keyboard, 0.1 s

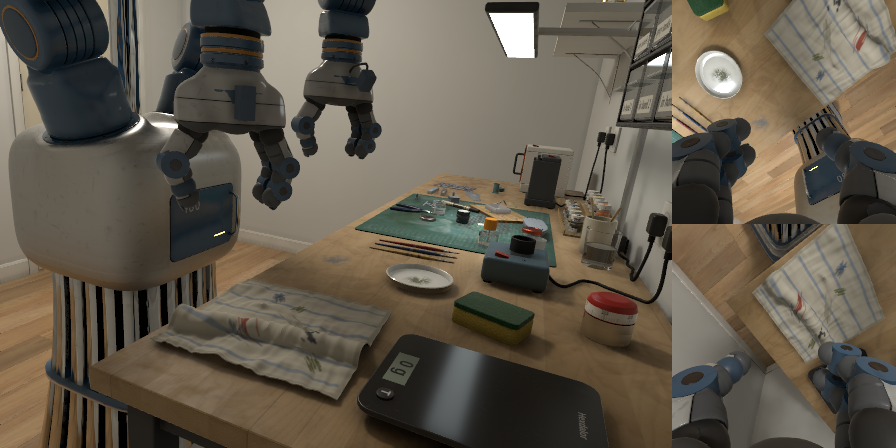R -103 90 463, 0 100 0, 87 0 50, 61, tips 0 -43 116, 15 41 118, -15 41 118. L 3 55 699, 0 100 0, -87 0 -50, 59, tips 0 42 116, 15 -40 117, -15 -40 117. Camera 287, 2 25 97, 100 -8 0

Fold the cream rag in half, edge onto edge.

R> d5 f7 s1 e4 x6 thumb 0 -2 1 index 0 1 1 middle 0 1 1 L> a1 f9 s9 e4 x8 thumb 0 2 1 index 0 -2 1 middle 0 -2 1
